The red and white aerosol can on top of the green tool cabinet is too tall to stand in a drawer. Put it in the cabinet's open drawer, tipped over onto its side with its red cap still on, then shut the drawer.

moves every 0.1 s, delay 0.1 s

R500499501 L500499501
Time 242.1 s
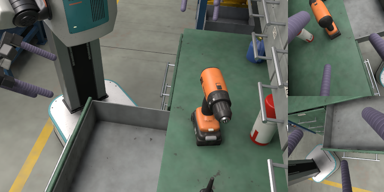C546 R436631385576563517539477411116e321619440 L545619447482563424404507529116e574621583

L500501496500498499500
L500505488501496498500
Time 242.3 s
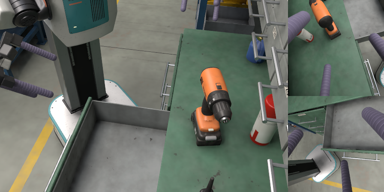C546 R437631385576563517539477411116e321619440 L545620446484563424404507527116e574621582

L501510478501493497500
L503515469501490496500
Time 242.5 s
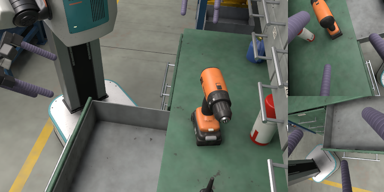C546 R437631385576563517539477411116e321619440 L545623440490564424403510521116e574619578

L505523465501488495500
L509530464499487494500
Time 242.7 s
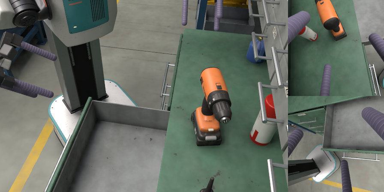C546 R436631385576563517539478411116e321619440 L546627433497565424402512514116e574616572

L513536471497487494500
L517541482494489495500
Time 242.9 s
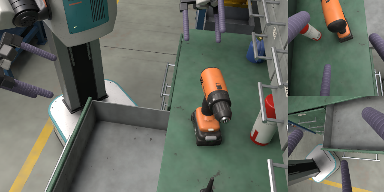C546 R436631385576563517539478411116e321619440 L548635426507564423401517504116e574616566

L522544492491491497500
L525544500490492498500
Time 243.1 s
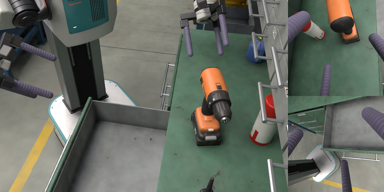C546 R436631385576563517539478411116e321619440 L553645423514559420402519496116e575620567

L528542501488493499500
L531539498486493500500e506536511
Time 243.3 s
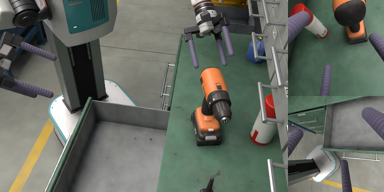C546 R436631385576563517539477411116e321619440 L559654423519551416402519489116e576626570

L533535494485492501500
L533529490484493502500
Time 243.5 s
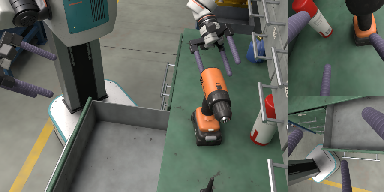C546 R436631385576563517539477411116e321619440 L568664420525540412403515480116e577634572

L532522489484494502500
L531517492485496502500
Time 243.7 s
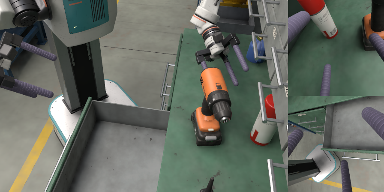C546 R436631385576563517539478411116e321619440 L575669418527530409404510475116e578641572

L528514494486498502500
L525513496486499502500
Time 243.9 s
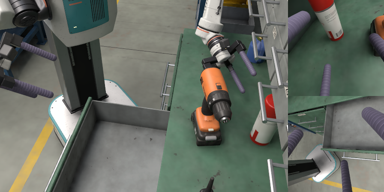C546 R437631385576563517539477411116e321619440 L581672416528521406404506473116e578646573

L520512497488500502500e499522501
L515509498491500501500
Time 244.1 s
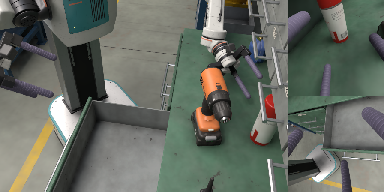C546 R437631385576563517539478411116e321619440 L584675415527516405404502473116e578652573

L510504499494500501500
L505502501497500501500
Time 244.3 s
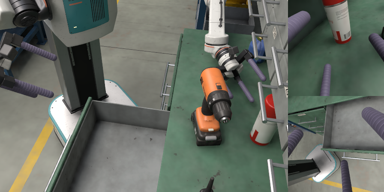C546 R437631385576563517539478411116e321619440 L587676415527511404404500473116e577655573

hold
hold
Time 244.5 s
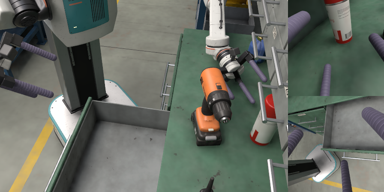C546 R437631385576563517539478411116e321619440 L587676415527511404404500473116e577655573

hold
hold
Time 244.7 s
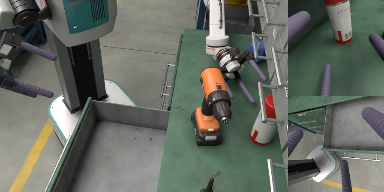C546 R436631385576563517539477411116e321619440 L587676415527511404404500473116e577655573

hold
L500498501
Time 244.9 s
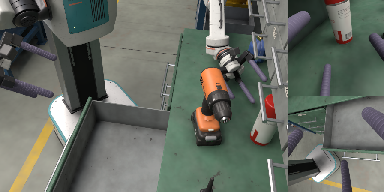C546 R436631385576563517539478411116e321619440 L587676415527511404404500473116e577655573

hold
hold
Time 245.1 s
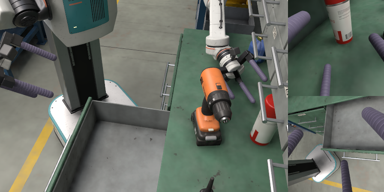C546 R436631385576563517539478411116e321619440 L587676415527511404404500473116e577655573

L502500494
L505501485
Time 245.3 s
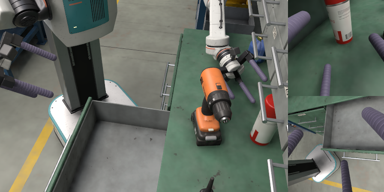C546 R436631385576563517539477411116e321619440 L588676413527511404404500473116e577655572

L507503474
L509504467
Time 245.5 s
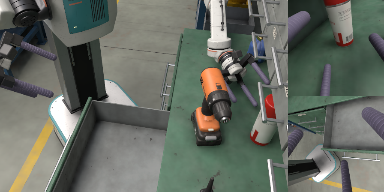C546 R437631385576563517539477411116e321619440 L589677406527511404404500473116e577656566

L511503463
L512502464
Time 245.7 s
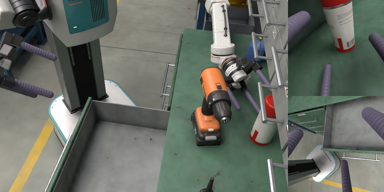C546 R437631385576563517539478411116e321619440 L591678399527511404404500473116e576657558

L509501469
L507500476
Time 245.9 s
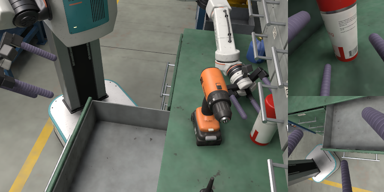C546 R437631385576563517539478411116e321619440 L593679392527511404404500473116e575658551

L507499481
L506499484
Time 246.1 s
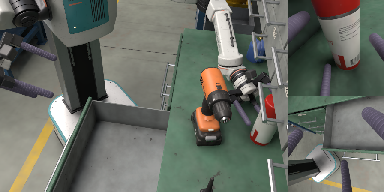C546 R436631385576563517539477411116e321619440 L595679386527511404404500473116e574658546

L505500486
L503500488
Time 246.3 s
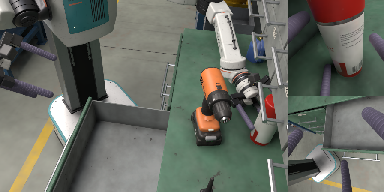C546 R436631385576563517539477411116e321619440 L596679383527511404404500473116e573659542

L502499494
hold
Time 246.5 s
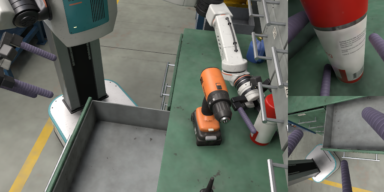C546 R436631385576563517539478411116e321619440 L596679382527511404404500473116e572659540

hold
hold
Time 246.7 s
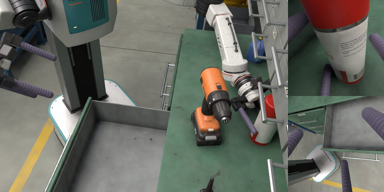C546 R436631385576563517539477411116e321619440 L596679382527511404404500473116e572659540

L500499501500500500461
hold
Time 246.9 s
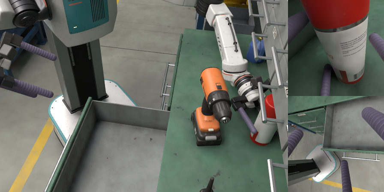C546 R436631385576563517539477411116e321619440 L596679382527511404404500473114e572659540

hold
hold
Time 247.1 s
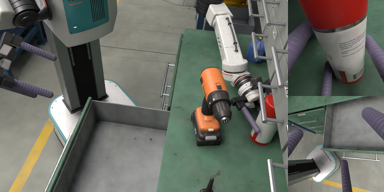C546 R436631385576563517539478411116e321619440 L596679382527511404404500473091e572659540

L500497501
L500491502
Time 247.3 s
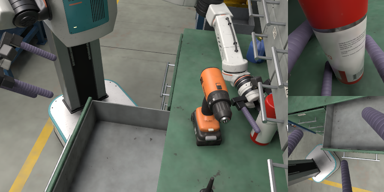C546 R436631385576563517539478411116e321619440 L596679382527511404404500473091e572658540

L500485502
L500482502
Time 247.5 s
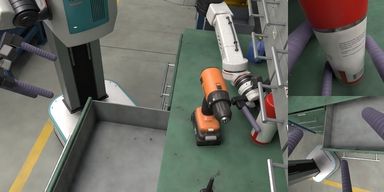C546 R437631385576563517539478411116e321619440 L596676382527511404404500473091e573656541

L499485502
L499490502
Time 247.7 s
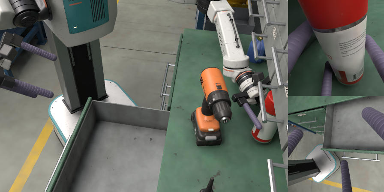C546 R436631385576563517539478411116e321619440 L596673382527511404404500473091e573654541

hold
hold
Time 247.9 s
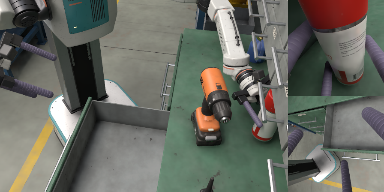C546 R436631385576563517539478411116e321619440 L596672382527511404404500473091e573653541

hold
L496498511501498502500
